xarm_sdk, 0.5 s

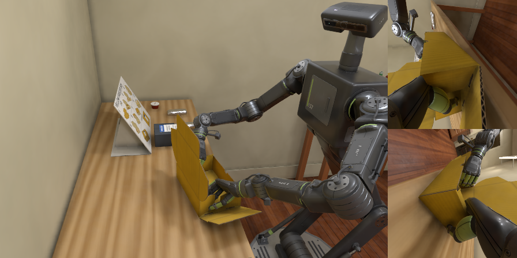R 560 -102 828, 52 16 -84, -19 98 7, 5, tips 15 36 122, 20 56 123, 4 57 124, -12 58 122, -28 59 110. L 518 115 824, 76 12 -64, -17 99 0, 1, tips 15 -32 124, 20 -49 125, 4 -45 124, -12 -47 121, -28 -51 109. Base. Camera 714 904 1565, -14 -87 -47, -99 15 2
right.set_servo_cartesian([559.6, -102.2, 827.7, 175.3, 32.4, -171.5])
right.set_gripper_position(46)
right.move_thumb(15.2, 36.2, 122.1)
right.move_index(20.5, 55.9, 123.0)
right.move_middle(3.7, 57.0, 124.3)
right.move_ring(-12.4, 58.0, 121.8)
right.move_little(-28.1, 59.1, 109.8)
left.set_servo_cartesian([518.4, 115.3, 823.9, -179.6, 50.3, -170.2])
left.set_gripper_position(5)
left.move_thumb(15.4, -31.7, 123.5)
left.move_index(20.5, -49.5, 124.7)
left.move_middle(3.8, -44.9, 124.4)
left.move_ring(-12.5, -46.6, 121.5)
left.move_little(-27.7, -50.7, 108.7)
base.move(0.0, 0.0, 0.0)

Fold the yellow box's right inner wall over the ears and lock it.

right.set_servo_cartesian([563.1, -101.0, 826.0, 168.1, 42.9, -177.2])
right.set_gripper_position(0)
right.move_thumb(17.2, 48.3, 119.1)
right.move_index(20.6, 53.0, 122.9)
right.move_middle(4.7, 50.9, 123.1)
right.move_ring(-12.3, 54.9, 120.7)
right.move_little(-27.1, 56.6, 108.8)
left.set_servo_cartesian([518.0, 116.6, 819.8, -179.4, 51.5, -170.1])
left.set_gripper_position(0)
left.move_thumb(15.7, -36.5, 122.1)
left.move_index(20.7, -46.8, 123.8)
left.move_middle(4.2, -43.6, 123.1)
left.move_ring(-12.7, -47.2, 122.0)
left.move_little(-27.9, -50.7, 108.7)
